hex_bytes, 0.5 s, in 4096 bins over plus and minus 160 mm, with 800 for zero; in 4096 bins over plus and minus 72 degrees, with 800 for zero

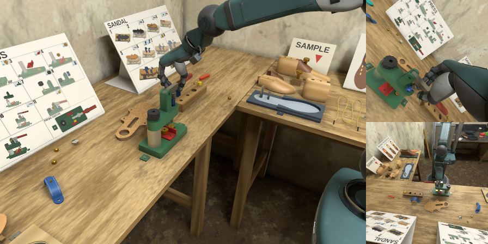R -17 382 776, 6 99 12, -89 0 45, 25, tips 15 27 124, 23 67 125, 6 67 125. Base. Camera 554, 2 55 83, 100 -3 0

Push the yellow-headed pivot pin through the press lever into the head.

7D17FE694800800800B947F87F1805800800800800800800800800800
